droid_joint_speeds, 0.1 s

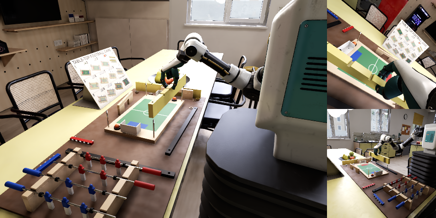R joints 14 42 118 40 -89 14, 470 -370 938, -5 -2 -100, 100 8 -5, 15, tips 15 31 124, 24 61 126, 6 61 125, -10 42 56, -22 42 51. Torso joints 335. Base. Camera 71 478 1286, 41 -80 -45, -89 -46 0

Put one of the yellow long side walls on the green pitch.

[-0.03, -0.06, 0.00, -0.06, 0.02, -0.02, 1.00, 0.000, 0.000, 0.000, 0.000, 0.000, 0.000, 0.000, 0.000, 0.000, 0.000, 0.000, 0.000, 0.000, 0.000, 0.000, 0.000, 0.000, 0.000, 0.00]
